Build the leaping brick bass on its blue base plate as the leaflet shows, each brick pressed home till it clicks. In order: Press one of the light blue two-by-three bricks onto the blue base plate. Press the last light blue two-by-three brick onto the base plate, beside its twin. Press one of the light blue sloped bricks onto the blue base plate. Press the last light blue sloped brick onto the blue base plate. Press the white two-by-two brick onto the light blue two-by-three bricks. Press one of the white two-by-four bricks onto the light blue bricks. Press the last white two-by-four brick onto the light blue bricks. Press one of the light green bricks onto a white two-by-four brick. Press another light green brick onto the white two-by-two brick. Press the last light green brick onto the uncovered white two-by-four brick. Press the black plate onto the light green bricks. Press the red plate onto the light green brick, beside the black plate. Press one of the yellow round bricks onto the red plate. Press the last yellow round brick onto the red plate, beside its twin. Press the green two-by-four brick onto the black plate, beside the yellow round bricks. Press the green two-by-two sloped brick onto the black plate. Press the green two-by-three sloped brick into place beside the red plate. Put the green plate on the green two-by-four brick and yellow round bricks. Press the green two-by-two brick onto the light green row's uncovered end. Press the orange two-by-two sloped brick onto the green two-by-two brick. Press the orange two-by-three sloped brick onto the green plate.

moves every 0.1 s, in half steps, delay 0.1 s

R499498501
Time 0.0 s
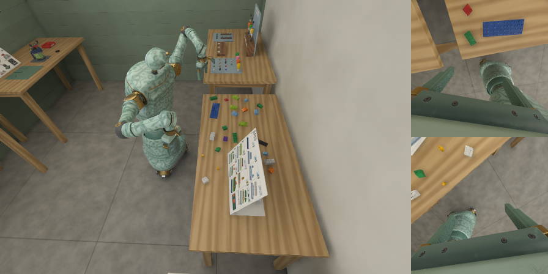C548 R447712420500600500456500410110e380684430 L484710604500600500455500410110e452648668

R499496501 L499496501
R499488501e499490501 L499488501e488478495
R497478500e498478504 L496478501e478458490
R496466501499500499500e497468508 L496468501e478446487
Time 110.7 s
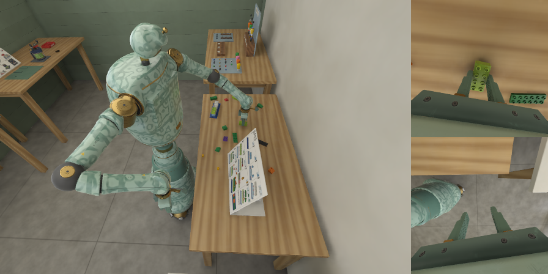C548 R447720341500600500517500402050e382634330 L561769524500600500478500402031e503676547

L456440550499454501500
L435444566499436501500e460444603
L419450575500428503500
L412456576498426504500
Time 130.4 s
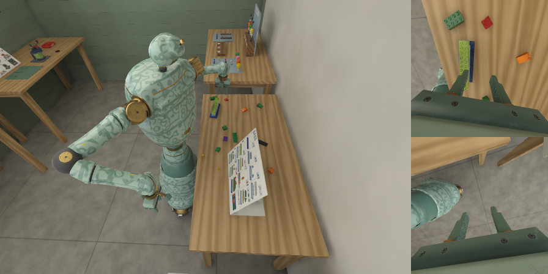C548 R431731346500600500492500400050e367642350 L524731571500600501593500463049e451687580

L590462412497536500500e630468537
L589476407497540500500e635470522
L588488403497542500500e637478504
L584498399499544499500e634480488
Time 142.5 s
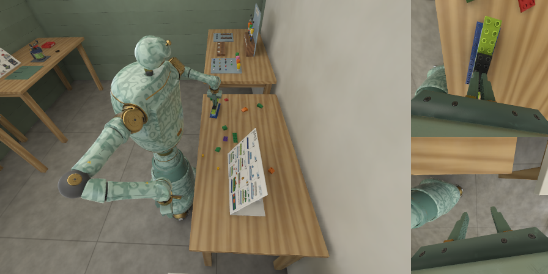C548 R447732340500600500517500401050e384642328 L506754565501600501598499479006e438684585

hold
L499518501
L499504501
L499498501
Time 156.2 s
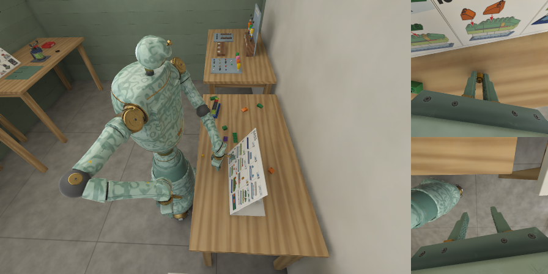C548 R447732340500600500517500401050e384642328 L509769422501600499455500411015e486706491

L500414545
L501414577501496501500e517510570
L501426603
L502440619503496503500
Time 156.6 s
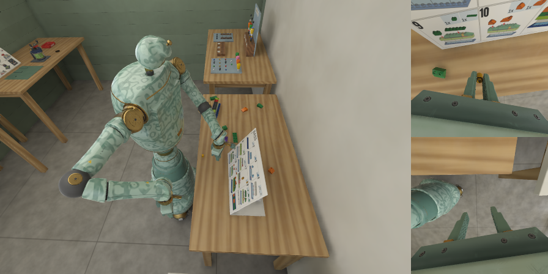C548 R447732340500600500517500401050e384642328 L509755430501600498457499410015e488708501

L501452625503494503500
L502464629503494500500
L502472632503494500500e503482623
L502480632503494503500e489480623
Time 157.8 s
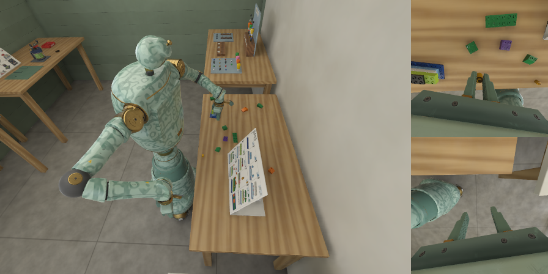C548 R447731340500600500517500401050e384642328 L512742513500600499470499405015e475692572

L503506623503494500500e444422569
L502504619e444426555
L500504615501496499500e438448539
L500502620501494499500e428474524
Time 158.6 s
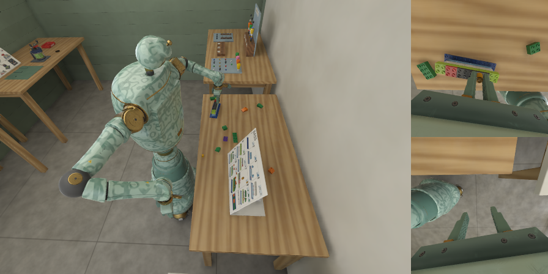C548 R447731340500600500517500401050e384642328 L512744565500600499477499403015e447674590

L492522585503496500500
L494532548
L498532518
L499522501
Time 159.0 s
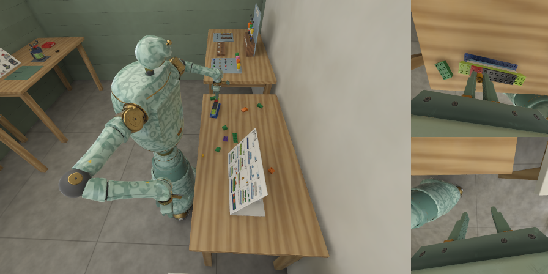C548 R447731340500600500517500401050e384642328 L511749579500600500479500402015e441677588

hold
hold
hold
L496502498
L496506496
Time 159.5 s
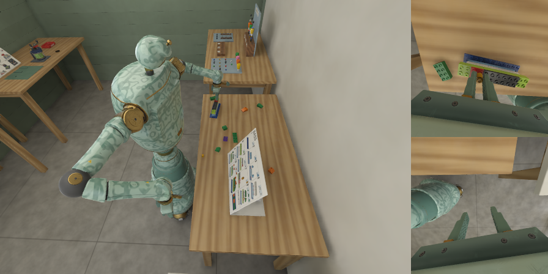C548 R447731340500600500517500401050e384642328 L511751579500600500479500402015e441678588

L497508497
L503508500
L503508500
L504506499
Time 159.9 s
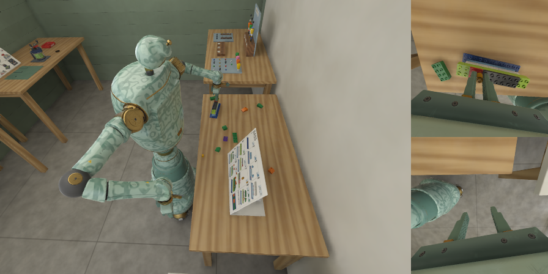C548 R447731340500600500517500401050e384642328 L511752579500600500479500402015e441679587

L503508500
L500512500
L497514500
L497518500
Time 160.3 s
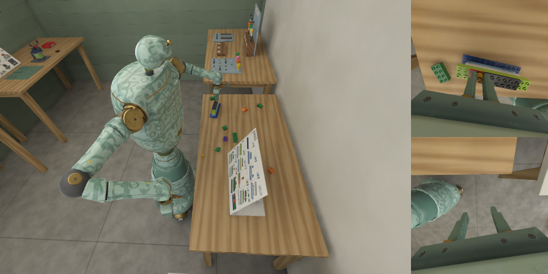C548 R447731340500600500517500401050e384642328 L512753579500600500479500402015e442680587

hold
hold
L497512500
L497506500
L497504500
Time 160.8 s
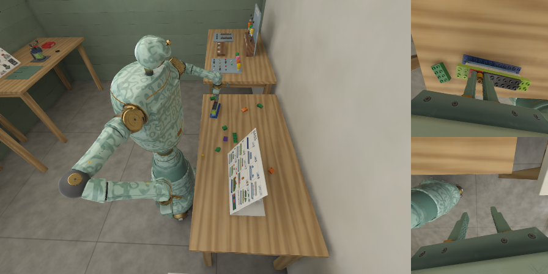C548 R447732340500600500517500401050e384642328 L512753579500600501479501402015e442680587

hold
hold
L499508501
L499512501
L499518501
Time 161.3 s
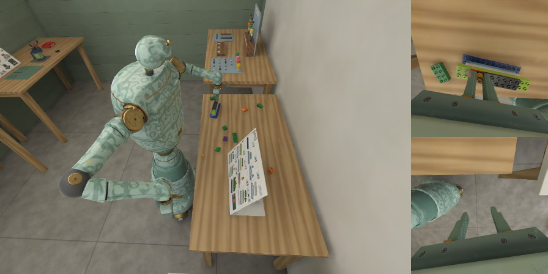C548 R447732340500600500517500401050e384642328 L512753579500600500479500402015e442679587

L499522501
hold
L499520501
L499512501
L499506501
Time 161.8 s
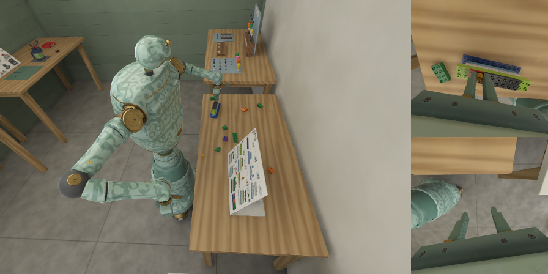C548 R447732340500600500517500401050e384642328 L512753579500600501479501402015e442680587

L497504500
hold
hold
L499502501
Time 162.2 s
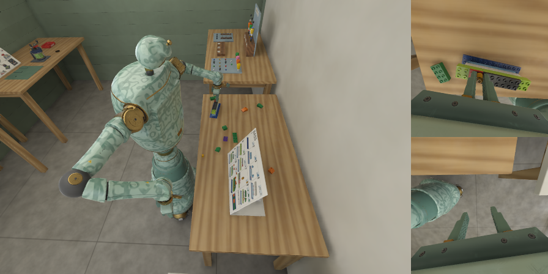C548 R447732340500600500517500401050e384642328 L512753579500600501479501402015e442679587

L499500501499500501510
hold
L499498499
L499498499
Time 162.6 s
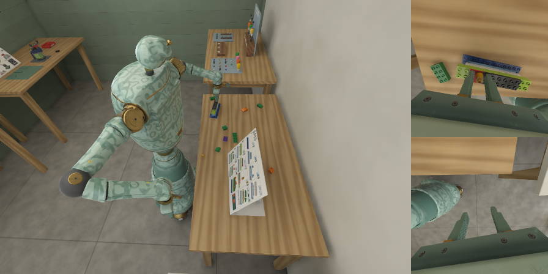C548 R447731340500600500517500401050e384642328 L511753579500600500479500402025e442679587

L500496500
L500478500
L500462500
L500468500
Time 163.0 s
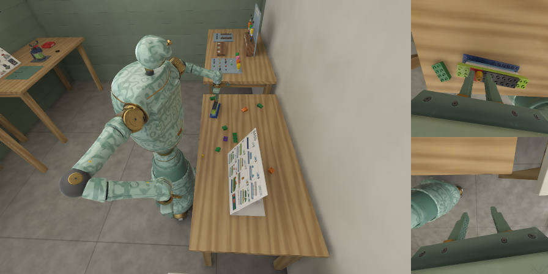C548 R447731340500600500517500401050e384642328 L511750579500600500479500402025e442678588

L500484500
hold
hold
hold
L499500499500500500475
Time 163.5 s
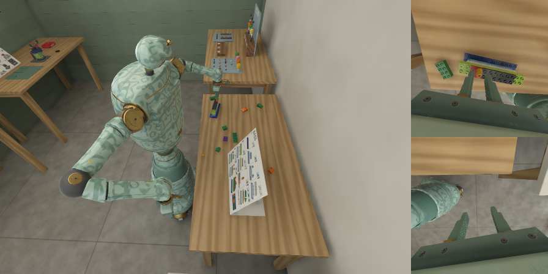C548 R447731340500600500517500401050e384642328 L511747579500600500479500402025e442676589

hold
hold
hold
L500504500
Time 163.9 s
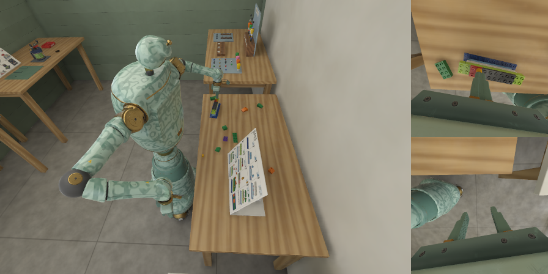C548 R447731340500600500517500401050e384642328 L511747579500600500479500402000e442676589

L500510500
L501514501
L500516503
L499514501
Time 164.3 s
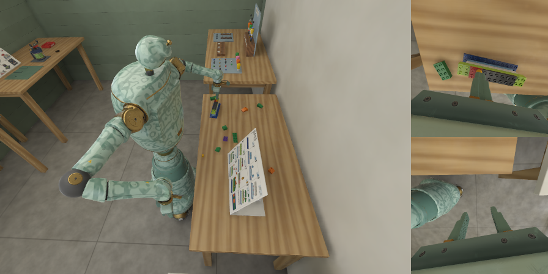C548 R447731340500600500517500401050e384642328 L512749579500600500479500402000e442677588

L499512501
L496516501
L496518501
hold
hold
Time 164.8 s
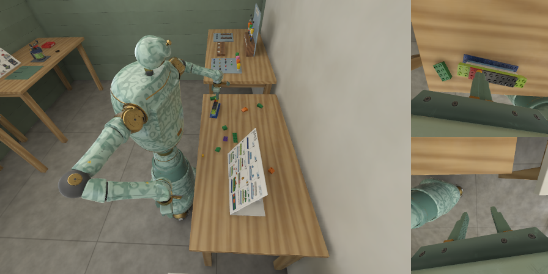C548 R447732340500600500517500401050e384642328 L512750579500600500479500402000e442677588

L496512501e496512496
L496502501
L496498501
hold
hold
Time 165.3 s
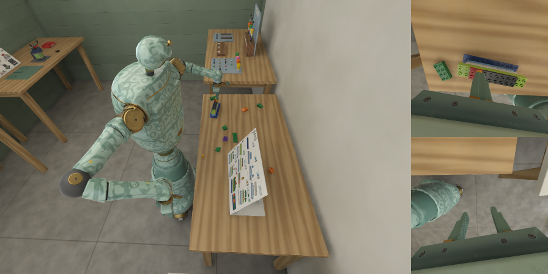C548 R448732340500600500517500401050e384642328 L511750579500600500479500402000e442678588

L500498500
hold
hold
L499484499500500500532
L500468494500502500500
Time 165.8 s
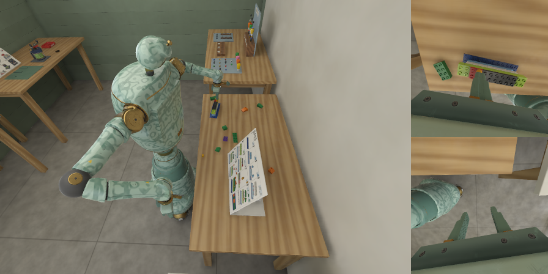C548 R447731340500600500517500401050e384642328 L511750579500600500479500402000e442678588

L506466468500510500500
L511474437500518500500
L514486402500528500500
L514496380500536500500
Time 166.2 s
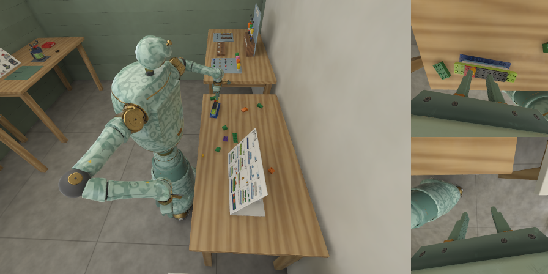C548 R447731340500600500517500401050e384642328 L512744573500600500473500404032e444675590

L509504372499540501500e578490497
L502508373499540501500e580498490
L496510381499540501500e572514482
L491510388497538500500e556540469
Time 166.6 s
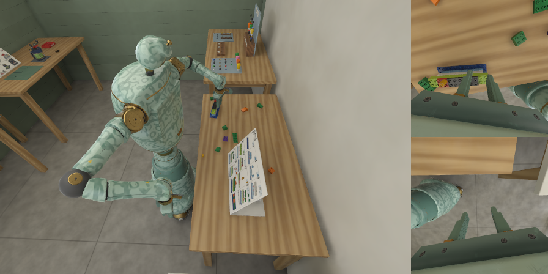C548 R447731340500600500517500401050e384642328 L515744547500600501448500414032e459672589

L485510384497538500500e542570454
L479512377497542500500e536588438
L472512372500544500500e535590428
L466512372500544500500e533584420
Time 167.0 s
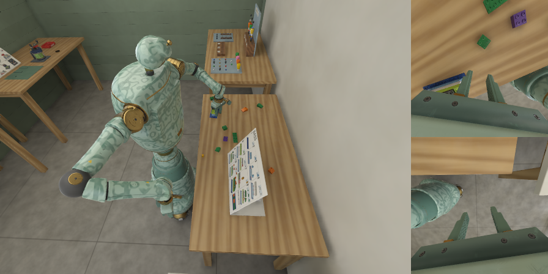C548 R447732340500600500517500401050e384642328 L512746526499600500429500430032e468685581

L461514374499546501500e530578414
L458514377497546500500e525572408
L456514378497548500500e521564403
L452514380499548501500e517556399
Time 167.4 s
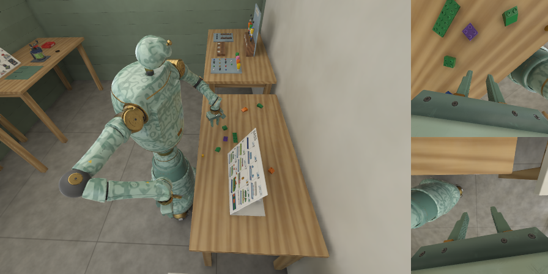C548 R447732340500600500517500401050e384642328 L504749497500600501408500460032e475701563

L450518381500550500500e512550396
L449520382499552499500e506544396
L447524384497556500500e499536397
L447528386499560501500e495528398
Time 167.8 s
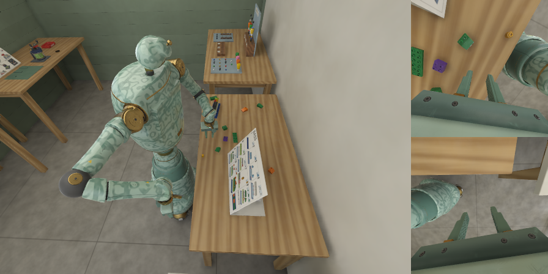C548 R447732340500600500517500401050e384642328 L495752475500600501400500491032e478712541

L452534401499562501500
L462540421497556500500
L479540455497536500500
L493534483497516500500
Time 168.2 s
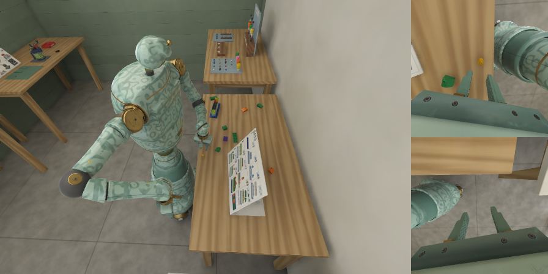C548 R447732340500600500517500401050e384642328 L484760451500600501408500538032e476716522

L499522499
hold
L499500501500500500500
hold
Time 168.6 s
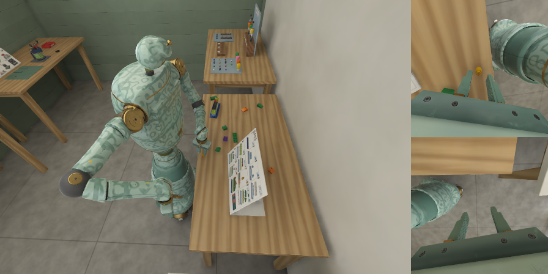C548 R447732340500600500517500401050e384642328 L483765449500600500411500545032e476717521

hold
L501506499
L503514495
L503524495497500500500
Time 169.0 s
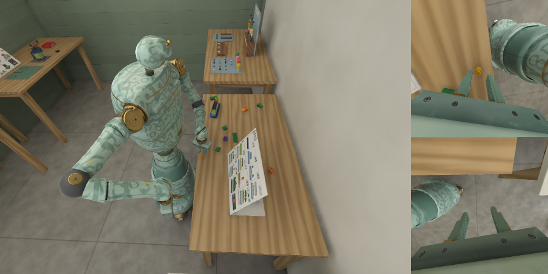C548 R447732340500600500517500401050e384642328 L483765448500600500411500545032e476717521

L500530497
L499526501
L499516501500500500468
L500508500
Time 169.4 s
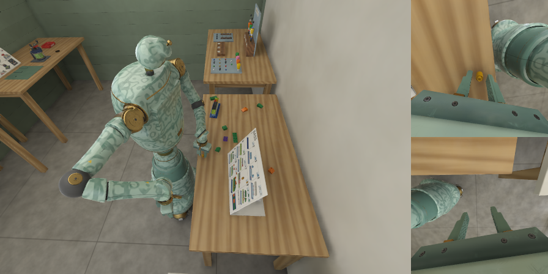C548 R447732340500600500517500401050e384642328 L483770448500600499411500545032e475717521

hold
hold
L501498501
L501484501
L501466504500496500500
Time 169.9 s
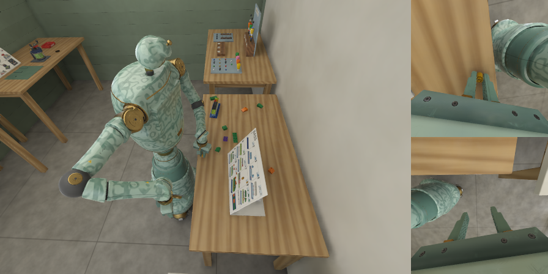C548 R447732340500600500517500401050e384642328 L483771448500600499411500545015e475717521

L507442517500482500500
L518426538503464500500
L532422566503446500500
L543428587503434500500
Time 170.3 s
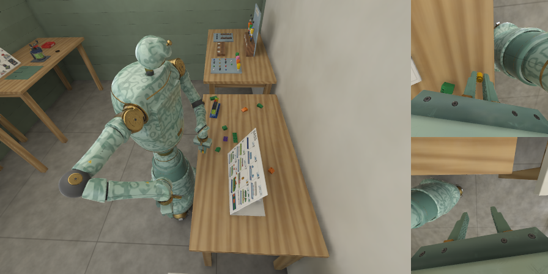C548 R447732340500600500517500401050e384642328 L485760451500600499406500533015e476716523

L551442602503430500500
L556456608504434502500e518466589
L559468611504438502500e509462594
L559476614503442500500e500458596
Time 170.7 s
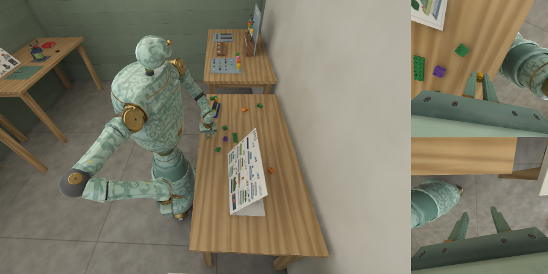C548 R447731340500600500517500401050e384642328 L495748470500600500401500487015e479711539

L557482615501448499500e490454597
L556486617501452499500e482452594
L553488619501454499500e475450586
L550492619501454499500e468448582
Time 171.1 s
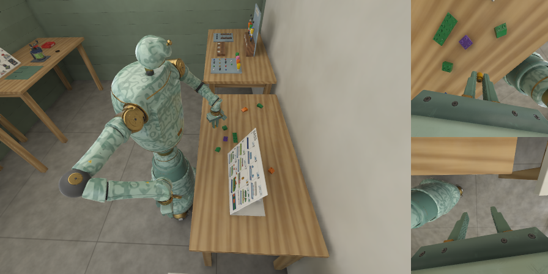C548 R447732340500600500517500401050e384642328 L507744494500600501413500450015e478702559

L543492620500458500500e464442577
L537494623500460500500e462440571
L528494625500462500500e455438567
L521494626501462499500e451438559
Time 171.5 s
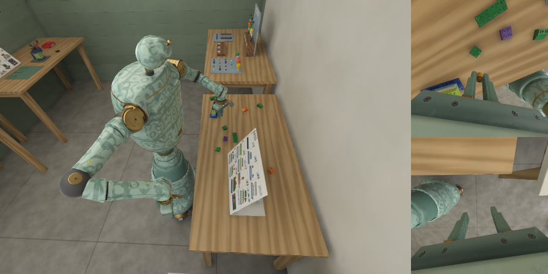C548 R447732340500600500517500401050e384642328 L516742519500600500433500426015e471691576

L508492627501464499500e443444551
L496490624501466499500e431460537
L484490624500470500500e421482522
L473492623500472500500e414498509
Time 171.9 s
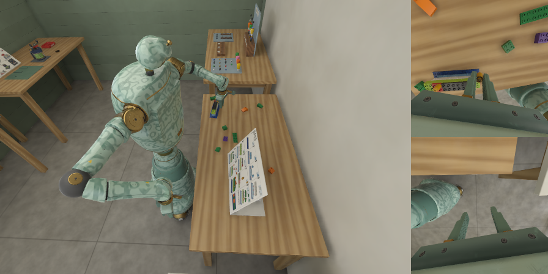C548 R447732340500600500517500401050e384642328 L519741542500600500452500412015e459680586

L462496622503472500500e414508499
L455502618503474500500
L456516598503480500500
L462528571501486501500
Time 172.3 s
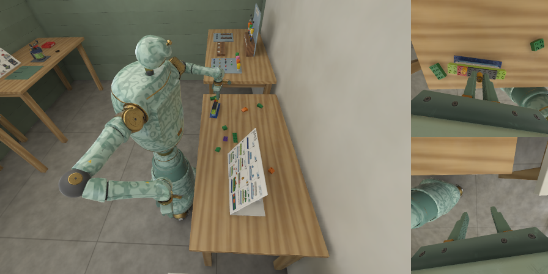C548 R447731340500600500517500401050e384642328 L512740571500600499473499404015e441680587

L476534540501492501500
L489534515
L499522501
hold
